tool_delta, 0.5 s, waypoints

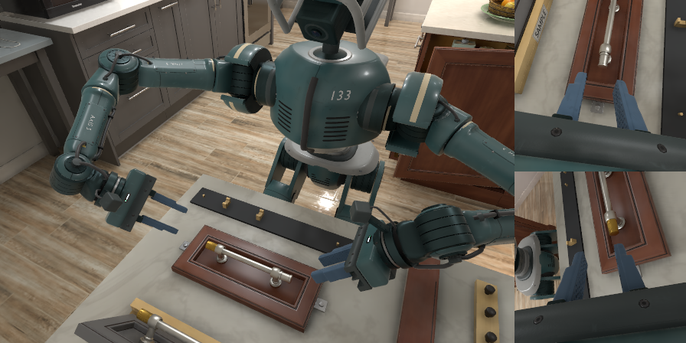R -176 512 455, 80 61 1, -38 51 -77, 34. L 106 514 337, -69 70 19, 44 19 88, 34. Base. Camera 627, -1 65 76, 100 2 0

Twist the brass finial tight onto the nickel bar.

done
